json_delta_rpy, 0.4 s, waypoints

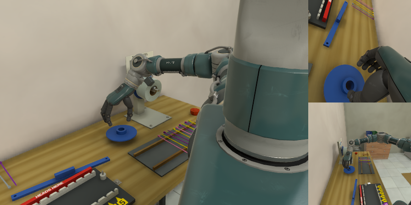R 438 -544 87, 1 0 -100, 76 65 1, 56, tips 15 11 124, 21 83 125, 4 82 125, -13 83 122, -28 85 109. Base. Camera 94 192 511, 25 -88 -40, -96 -27 0

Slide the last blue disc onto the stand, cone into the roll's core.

{"arm": {"position": {"x": -4.2, "y": -9.1, "z": -44.5}, "rotation": {"roll": 0.0, "pitch": 0.9, "yaw": 0.0}, "grip": 0.60, "thumb": {"thumb_x": 0.1, "thumb_y": 0.1, "thumb_z": 0.0}, "index": {"index_x": -0.4, "index_y": 0.3, "index_z": -0.4}, "middle": {"middle_x": 0.0, "middle_y": -0.1, "middle_z": 0.0}, "ring": {"ring_x": 0.0, "ring_y": 0.2, "ring_z": 0.0}, "little": {"little_x": 0.1, "little_y": 0.1, "little_z": 0.0}}}
